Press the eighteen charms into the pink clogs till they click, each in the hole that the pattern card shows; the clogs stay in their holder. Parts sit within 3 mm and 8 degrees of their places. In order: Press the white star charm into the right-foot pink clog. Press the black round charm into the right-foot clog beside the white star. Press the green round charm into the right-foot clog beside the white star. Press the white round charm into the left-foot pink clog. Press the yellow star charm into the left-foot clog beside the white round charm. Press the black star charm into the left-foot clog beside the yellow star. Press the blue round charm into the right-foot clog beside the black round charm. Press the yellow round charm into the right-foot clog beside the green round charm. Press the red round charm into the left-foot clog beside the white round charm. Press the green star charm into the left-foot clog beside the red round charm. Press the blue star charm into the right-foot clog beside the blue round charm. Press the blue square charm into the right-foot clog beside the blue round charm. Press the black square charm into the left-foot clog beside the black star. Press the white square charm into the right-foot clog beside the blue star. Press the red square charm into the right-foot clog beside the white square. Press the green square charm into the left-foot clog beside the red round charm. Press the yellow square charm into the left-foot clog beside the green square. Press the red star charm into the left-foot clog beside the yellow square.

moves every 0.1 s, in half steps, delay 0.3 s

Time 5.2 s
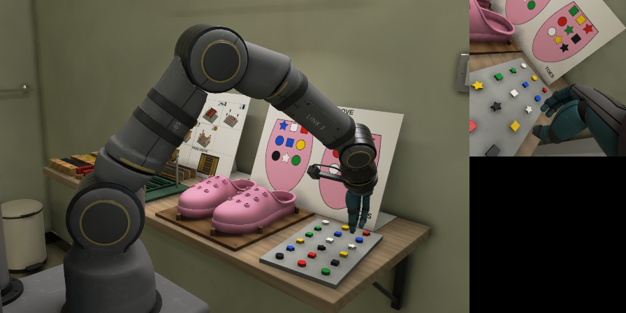C514 R566589462499600499554501584024t513521605i520558605m505558605e491504408

hold
hold
hold
hold
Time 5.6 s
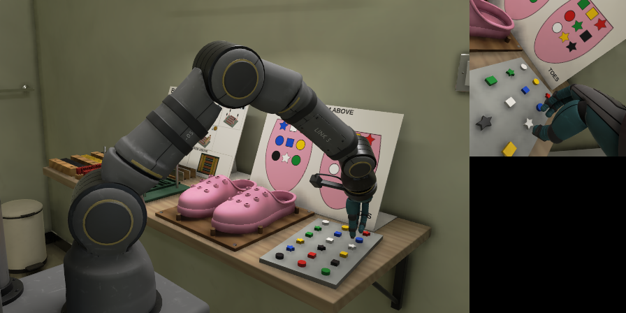C514 R568595470500600500553500585024t513521605i520558605m505558605e497510412

hold
hold
R503500499
hold
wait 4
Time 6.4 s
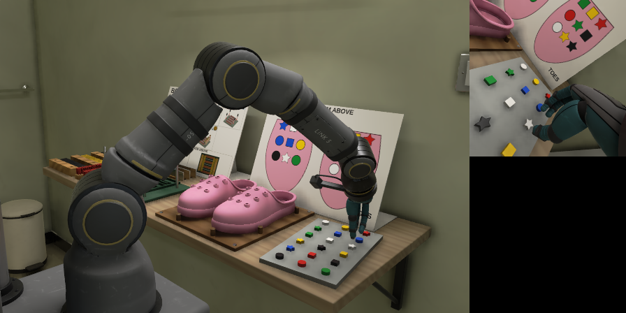C514 R569595470500600500553500585024t513521605i520558605m505558605e498510413

Re490498520
Re483498538
Re475500553
Re474502556
Re473506558
Re472510560
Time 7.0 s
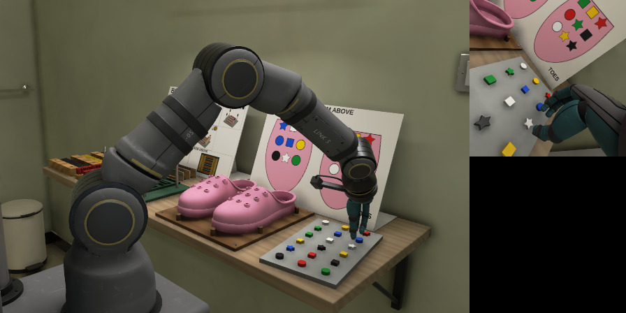C514 R569596470500600500553500585024t513521605i520558605m505558605e497510415

Re474516563
Re472522566
Re471528570
R500500500500500500500e470536572
